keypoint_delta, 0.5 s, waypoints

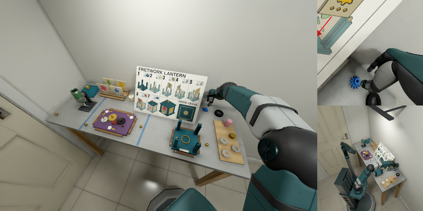R 332 547 501, 0 100 0, 23 0 97, 16, tips 15 25 124, 15 68 125, 6 44 74. Base. Head 56 49. Camera 622, 0 76 66, 100 0 0

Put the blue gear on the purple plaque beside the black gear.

R498513507502500505500500497t500500500i500500500m500500500 E499500
